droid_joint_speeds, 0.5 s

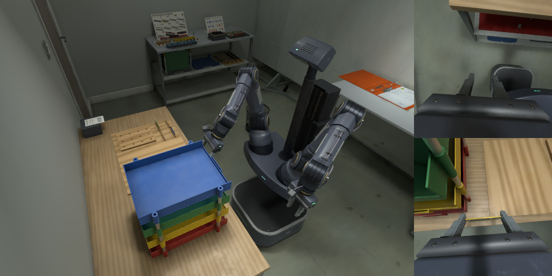R joints -39 24 -6 96 -44 51 53, 517 -50 136, 54 -5 -84, -1 -100 5, 79. L joints 42 -14 14 114 -11 63 -25, 302 381 105, 14 0 -99, 0 -100 0, 40. Torso joints 310. Base. Camera 881 719 977, -34 -68 -65, -90 44 0

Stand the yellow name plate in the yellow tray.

[-0.40, 0.44, 0.02, -0.38, -0.16, 0.15, 0.46, 0.37, 0.00, 0.00, 0.00, 0.00, 0.00, 0.00, 0.00, 0.64, 0.000, 0.000, 0.000, 0.000]
